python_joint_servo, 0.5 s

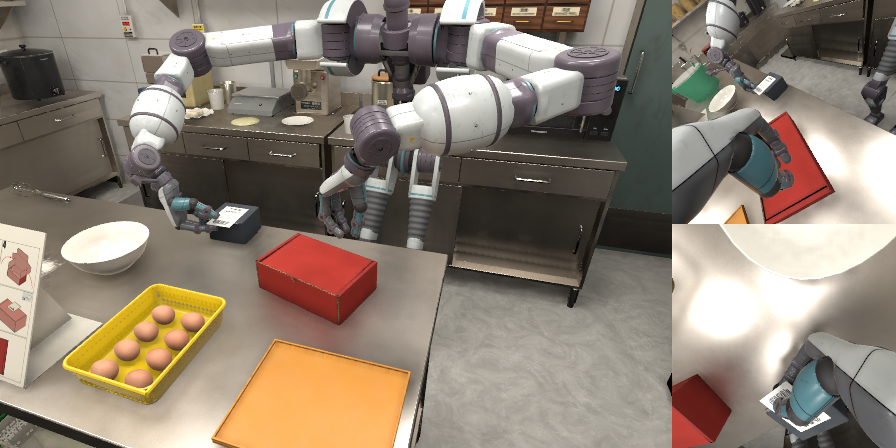R joints 106 65 -120 83 137 -64 70, 611 -367 879, -26 93 -24, 6 -23 -97, 7, tips 21 37 153, 24 74 155, 9 54 93. L joints 106 41 -97 98 107 -63 -51, 664 82 979, 4 17 -98, 20 96 17, 13, tips 21 -41 153, 30 -74 155, 5 -75 154. Torso joints 505. Base. Camera 1443 409 1464, -79 -37 -49, -41 91 -2
right.servo_j([1.854, 1.138, -2.089, 1.457, 2.389, -1.120, 1.221])
right.gripper.move(0.007)
right.move_thumb(0.021, 0.037, 0.153)
right.move_index(0.024, 0.074, 0.155)
right.move_middle(0.009, 0.054, 0.093)
left.servo_j([1.854, 0.714, -1.690, 1.703, 1.872, -1.102, -0.896])
left.gripper.move(0.013)
left.move_thumb(0.021, -0.041, 0.153)
left.move_index(0.030, -0.074, 0.155)
left.move_middle(0.005, -0.075, 0.154)
torso.move(0.505)
base.move(0.000, 0.000, 0.000)

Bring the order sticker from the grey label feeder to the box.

right.gripper.move(0.000)
right.move_thumb(0.022, 0.044, 0.153)
right.move_index(0.025, 0.065, 0.155)
right.move_middle(0.008, 0.054, 0.094)
left.gripper.move(0.012)
left.move_thumb(0.022, -0.041, 0.153)
